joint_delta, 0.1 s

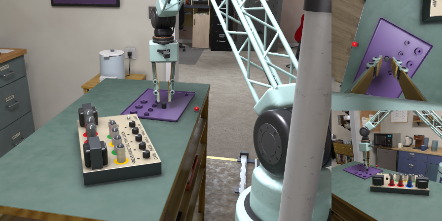R joints 40 45 86 0 49 -163, 704 -557 61, 0 0 -100, 83 55 0, 36. Torso joints 101. Base. Camera -98 750 595, 48 -80 -37, -86 -52 -1

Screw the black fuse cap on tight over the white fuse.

R500502501500496500500 B500500500
